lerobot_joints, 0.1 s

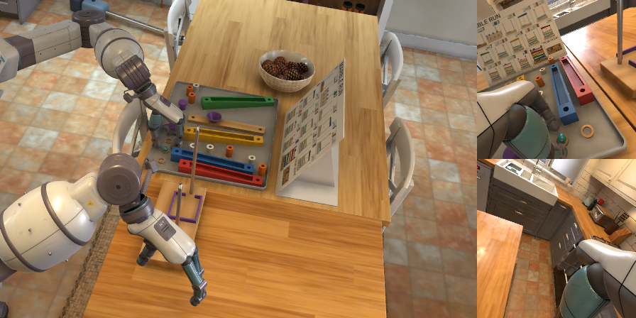R joints 143 66 -73 87 67 -98 43, 777 -553 287, 0 0 -100, 87 -50 0, 119, tips 21 -14 152, 30 130 154, 6 130 155. L joints 113 59 -68 126 61 -79 69, 696 168 27, 0 -17 -98, -100 -1 0, 12, tips 21 -35 153, 23 -81 154, 9 -54 93. Torso joints 288. Base. Camera 816 -1384 1345, 6 75 -65, 99 3 12
{"right_j1.pos": 142.5, "right_j2.pos": 65.5, "right_j3.pos": -72.7, "right_j4.pos": 86.8, "right_j5.pos": 66.7, "right_j6.pos": -97.7, "right_j7.pos": 43.4, "right_grip.pos": 100, "right_thumb_x.pos": 21.3, "right_thumb_y.pos": -13.6, "right_thumb_z.pos": 151.9, "right_index_x.pos": 29.9, "right_index_y.pos": 129.6, "right_index_z.pos": 153.6, "right_middle_x.pos": 5.8, "right_middle_y.pos": 130.2, "right_middle_z.pos": 154.5, "left_j1.pos": 113.4, "left_j2.pos": 59.0, "left_j3.pos": -68.4, "left_j4.pos": 125.8, "left_j5.pos": 60.8, "left_j6.pos": -79.0, "left_j7.pos": 69.2, "left_grip.pos": 10, "left_thumb_x.pos": 21.3, "left_thumb_y.pos": -35.2, "left_thumb_z.pos": 153.2, "left_index_x.pos": 23.0, "left_index_y.pos": -81.5, "left_index_z.pos": 154.4, "left_middle_x.pos": 8.9, "left_middle_y.pos": -54.4, "left_middle_z.pos": 92.6, "t1.pos": 287.8, "forward.pos": 0.0, "left.pos": 0.0, "turn_left.pos": 0.0}

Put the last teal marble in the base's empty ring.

{"right_j1.pos": 142.3, "right_j2.pos": 65.6, "right_j3.pos": -72.7, "right_j4.pos": 86.8, "right_j5.pos": 66.7, "right_j6.pos": -97.5, "right_j7.pos": 43.4, "right_grip.pos": 100, "right_thumb_x.pos": 21.2, "right_thumb_y.pos": -13.5, "right_thumb_z.pos": 151.9, "right_index_x.pos": 30.0, "right_index_y.pos": 129.5, "right_index_z.pos": 153.6, "right_middle_x.pos": 5.7, "right_middle_y.pos": 130.2, "right_middle_z.pos": 154.5, "left_j1.pos": 113.3, "left_j2.pos": 59.1, "left_j3.pos": -69.5, "left_j4.pos": 125.8, "left_j5.pos": 60.1, "left_j6.pos": -78.3, "left_j7.pos": 69.6, "left_grip.pos": 10, "left_thumb_x.pos": 21.4, "left_thumb_y.pos": -35.5, "left_thumb_z.pos": 153.2, "left_index_x.pos": 23.3, "left_index_y.pos": -81.6, "left_index_z.pos": 154.9, "left_middle_x.pos": 8.9, "left_middle_y.pos": -54.2, "left_middle_z.pos": 92.5, "t1.pos": 289.3, "forward.pos": 0.0, "left.pos": 0.2, "turn_left.pos": 0.0}
